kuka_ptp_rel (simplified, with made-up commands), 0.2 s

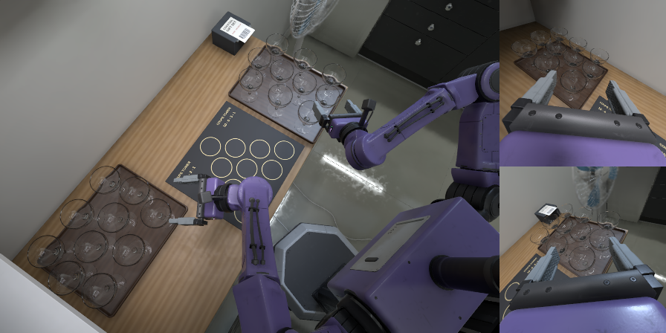R joints 123 38 71 130 6 132 70, 501 -170 216, 78 -44 -45, -53 -85 -8, 94. L joints 157 27 21 121 42 88 98, 549 348 211, 59 69 -43, 76 -65 0, 94. Torso joints 699. Base. Camera 353 324 910, 21 -24 -95, -63 -77 6

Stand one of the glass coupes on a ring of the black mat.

R: PTP_REL {A1 -1.58, A2 -0.18, A3 0.71, A4 0.44, A5 -2.41, A6 0.64, A7 -2.25}
L: PTP_REL {A1 -0.08, A2 0.00, A3 -0.01, A4 -0.02, A5 -0.04, A6 -0.02, A7 0.05}
